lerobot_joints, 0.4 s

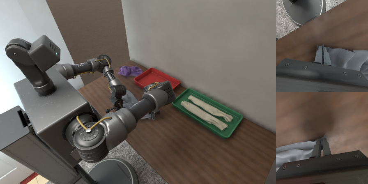R joints 84 2 -128 74 -52 4 -5, 537 -87 834, 0 -1 -100, -18 -98 1, 8. L joints 77 7 -119 109 -64 -22 151, 361 80 834, 0 -1 -100, 63 78 0, 2. Torso joints 832. Base. Camera 44 -563 1755, 45 57 -68, 72 -68 -9
{"right_j1.pos": 84.2, "right_j2.pos": 2.0, "right_j3.pos": -127.8, "right_j4.pos": 73.8, "right_j5.pos": -52.2, "right_j6.pos": 4.0, "right_j7.pos": -4.6, "right_grip.pos": 8, "left_j1.pos": 76.9, "left_j2.pos": 7.4, "left_j3.pos": -119.0, "left_j4.pos": 109.2, "left_j5.pos": -64.4, "left_j6.pos": -22.4, "left_j7.pos": 150.9, "left_grip.pos": 2, "t1.pos": 832.4, "forward.pos": 0.0, "left.pos": 0.0, "turn_left.pos": 0.0}

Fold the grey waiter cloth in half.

{"right_j1.pos": 83.9, "right_j2.pos": 2.1, "right_j3.pos": -127.8, "right_j4.pos": 73.3, "right_j5.pos": -51.9, "right_j6.pos": 4.5, "right_j7.pos": -5.1, "right_grip.pos": 3, "left_j1.pos": 76.8, "left_j2.pos": 7.4, "left_j3.pos": -119.1, "left_j4.pos": 108.8, "left_j5.pos": -64.3, "left_j6.pos": -22.3, "left_j7.pos": 150.6, "left_grip.pos": 2, "t1.pos": 832.0, "forward.pos": 0.0, "left.pos": 0.0, "turn_left.pos": 0.0}
